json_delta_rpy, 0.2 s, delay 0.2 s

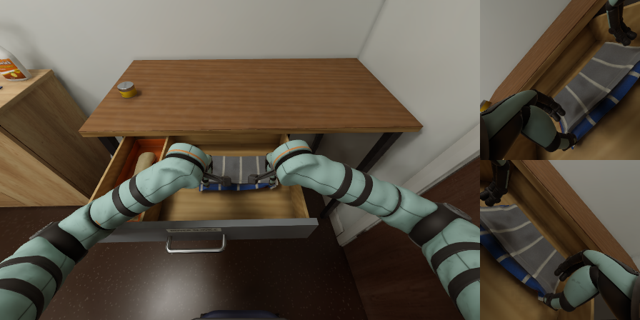R 530 -89 73, -2 0 -100, 100 1 -2, 33, tips 12 17 105, 18 62 105, 3 62 105. L 524 94 72, -2 0 -100, -100 -2 2, 33, tips 13 -16 105, 17 -62 106, 3 -62 105. Base. Head 0 36. Camera 214 0 530, 64 0 -77, 0 -100 0

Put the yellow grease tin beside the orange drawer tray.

{"right": {"position": {"x": 2.6, "y": -1.6, "z": 17.3}, "grip": 0.41}, "left": {"position": {"x": 10.1, "y": 3.4, "z": 20.5}, "grip": 0.45, "thumb": {"thumb_x": -0.2, "thumb_y": 1.9, "thumb_z": 0.0}, "index": {"index_x": 0.0, "index_y": -1.2, "index_z": 0.0}, "middle": {"middle_x": 0.0, "middle_y": -1.2, "middle_z": 0.0}}}
